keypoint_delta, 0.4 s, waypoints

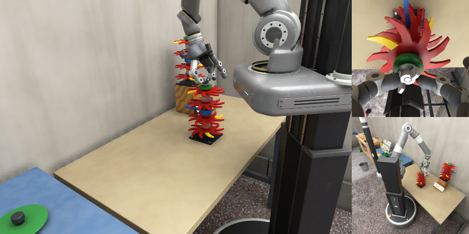R 117 323 1102, 24 95 -19, 67 -2 75, 26, tips 0 -28 158, 30 97 175, 0 22 160, -30 96 176. Base. Camera 601, -2 41 91, 100 6 0

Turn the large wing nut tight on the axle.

R521494490431510499490511565t500480517i500526484m500524518r500527482 B500500500
